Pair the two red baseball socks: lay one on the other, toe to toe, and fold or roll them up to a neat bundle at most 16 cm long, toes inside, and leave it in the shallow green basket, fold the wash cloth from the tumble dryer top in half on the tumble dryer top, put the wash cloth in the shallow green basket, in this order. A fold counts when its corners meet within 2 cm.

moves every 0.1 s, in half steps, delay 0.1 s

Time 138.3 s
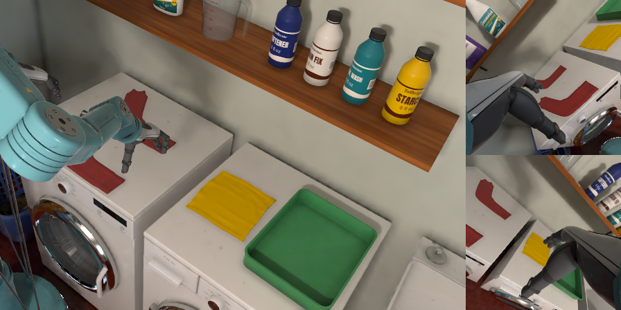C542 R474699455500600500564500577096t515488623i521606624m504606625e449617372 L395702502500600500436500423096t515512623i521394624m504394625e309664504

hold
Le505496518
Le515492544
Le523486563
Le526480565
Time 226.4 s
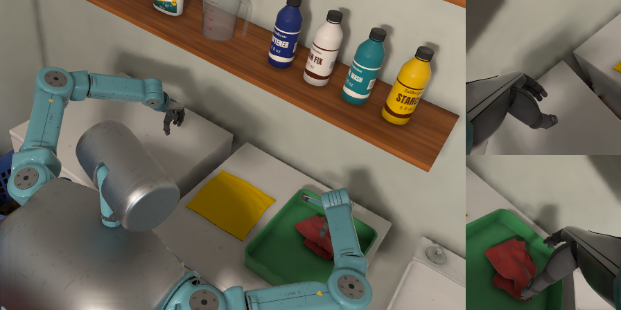C542 R613753462502600503565496576096t515488623i521606624m504606626e590703369 L486749548501600500453500412046t515483625i521423625m504422625e409685495

R484500513 B500491500
R485500510 B500491500
R487500509 B500492500
R489500508 B500493500
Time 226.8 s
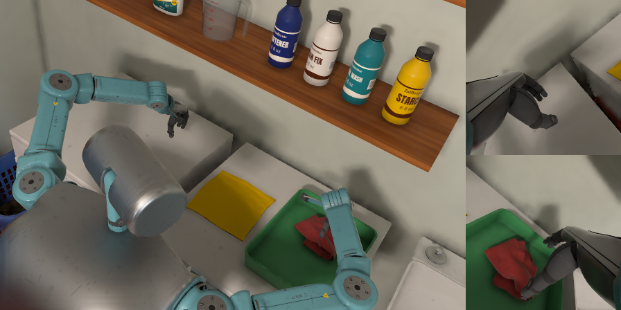C542 R613753462502600503565496576096t515488623i521606624m504606626e593703369 L489749546501600500453500412046t515483625i521423625m504422625e413685493

R489500508 B500494500
R490500507 B500495500
R494500506 B500496500
R495500503 B500496500
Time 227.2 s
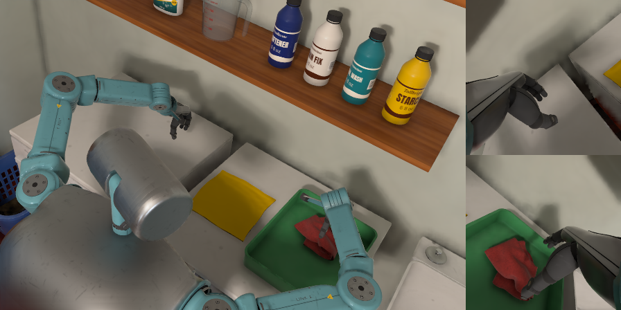C542 R613753462502600503565496576096t515488623i521606624m504606626e595703369 L491749544501600500453500412046t515483625i521423625m504422625e415685491

R495500503
R496500502 B501498500
hold
hold
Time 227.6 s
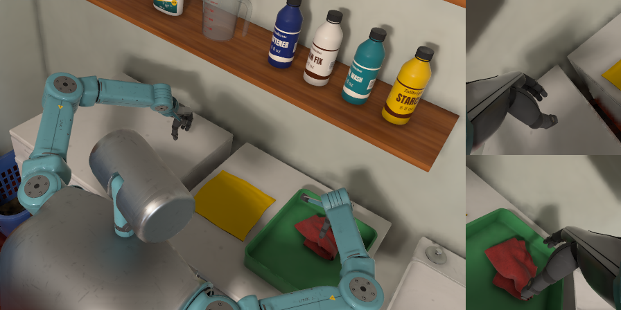C542 R613753462502600503565496576096t515488623i521606624m504606626e596703369 L492749543501600500453501412046t515483625i521423625m504422625e416685491

hold
R499500498500498500500m500499500
R500502496500484500500t500506501i500494501m500494499
R500504491500468500500t500511501i500489501m500488499
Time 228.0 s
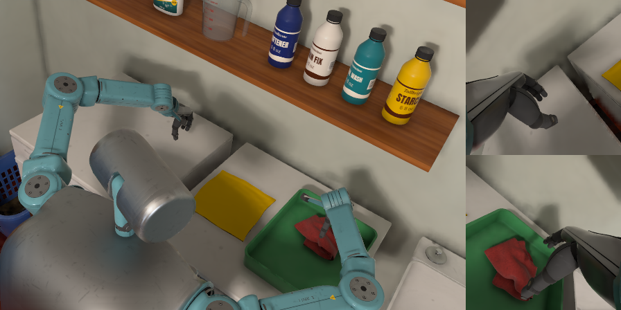C542 R613753462502600503565496576096t515488623i521606624m504606626e596703369 L492749543501600500453500412046t515483625i521423625m504422625e416685491

R499504489498462501500t500513501i500488501m500488500
R499504489498460501500t500513500i500488500m500487500
R500504491500460500500t500512500i500489500m500487500
R501504488500460500500t500502500i499500500m500499500
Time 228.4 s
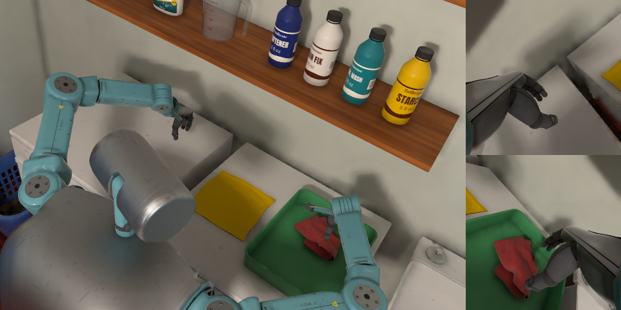C542 R613754460501600502543497590076t515502624i521592626m504592625e597704365 L493749543501600500453500412046t515483625i521423625m504422625e416685491

R499504489498460501500t500511500i500494500m500496500
R499504489497460499500t500503500i500498500
R500504491499460498500t500504500m500495500
R501504490500460500500t500504500i500498500m500498500
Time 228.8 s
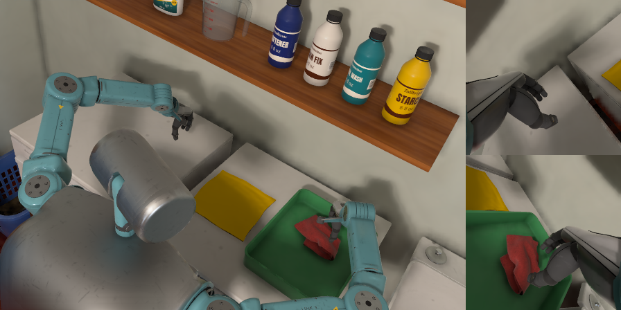C542 R612755458501600502515498599059t515512624i521584626m504586625e597706363 L493749543501600500453500412046t515483625i521423625m504422625e416685491

R499506489498460501500t501517498i500489499m500495499
R499506489497460499500t500501500i500499500m500499500
R499504489497460499500t500495500i500501500
R497504490498460501500
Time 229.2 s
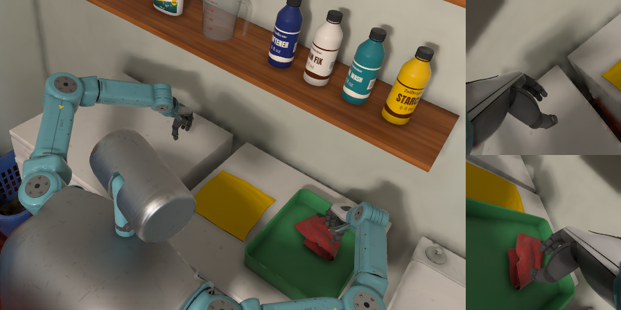C542 R612756456500600501485499599044t516521624i521578625m504581625e597708364 L493749543501600500453500412046t515483625i521423625m504422625e416685491

R499504489500460500500e495500523
R500504491500460500500
R500502491499462498500
R498504492497464499500
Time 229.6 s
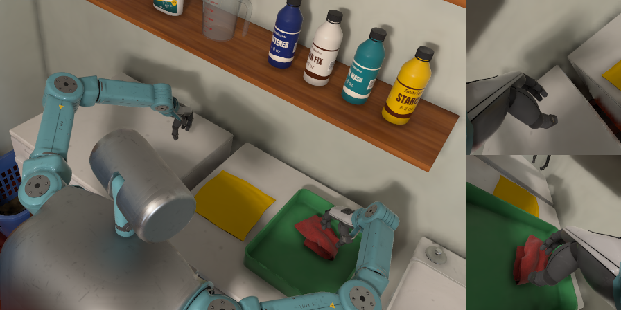C542 R612757454500600501457499590055t515512624i521582626m504582625e595709369 L493749543501600500453501412046t515483625i521423625m504422625e416685491

R499502494498476501500
hold
hold
hold
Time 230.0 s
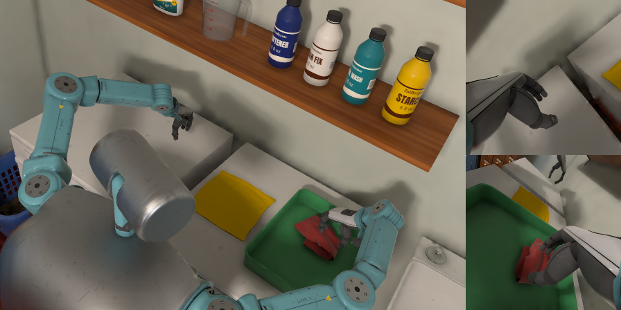C542 R612757453499600500442499581056t515512624i521582626m504582625e594709374 L493749543501600500453500412046t515483625i521423625m504422625e416685491

R502522504506500503500
R503542505515500510500
R502550504517502511500
R502544504514502508500
